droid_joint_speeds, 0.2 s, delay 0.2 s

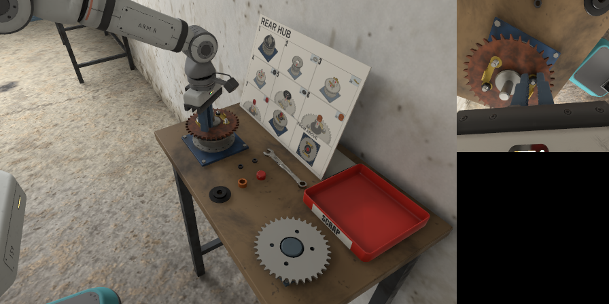R joints -9 41 80 0 59 58, 679 99 97, 0 0 -100, -76 -65 0, 12. Torso joints 483. Base. Camera 498 -594 605, 25 72 -65, 93 -36 -4

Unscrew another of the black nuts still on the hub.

[-0.01, 0.00, 0.00, 0.00, 0.00, -1.86, 0.75, 0.000, 0.000, 0.000, 0.00]
